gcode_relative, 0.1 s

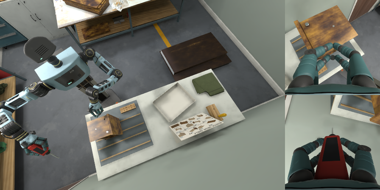R 463 -439 511, 74 -6 -67, 8 100 0, 35, tips 19 -27 129, 19 24 130, -19 25 130, -19 -24 130. L 478 -44 410, 37 -46 -81, -81 -59 -4, 0, tips 19 8 131, 19 -6 130, -19 -12 132, -19 14 131. Base. Camera 876 147 1335, -27 20 -94, 67 74 -4

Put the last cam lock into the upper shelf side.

T1 G91 G1 X0.0 Y0.0 Z0.0 A0.0 B0.0 C0.0 S19.9
T2 G91 G1 X9.5 Y3.6 Z-0.6
